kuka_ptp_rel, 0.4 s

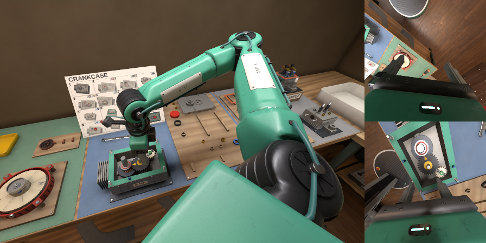R joints 107 56 -112 132 -88 78 27, 425 -228 140, 0 0 -100, 73 -69 0, 60. L joints 151 55 -124 108 126 -99 46, 464 317 428, 0 0 -100, 0 100 0, 110. Torso joints 630. Base. Head -49 42. Camera 109 -62 598, 49 -56 -67, -75 -66 0

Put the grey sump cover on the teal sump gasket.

R: PTP_REL {A1 0.76, A2 10.12, A3 -2.74, A4 -6.28, A5 -1.15, A6 0.83, A7 -1.65}
L: PTP_REL {A1 0.06, A2 -0.03, A3 0.04, A4 -0.14, A5 0.07, A6 -0.13, A7 -0.07}
SET_torso({t1 -1.2})
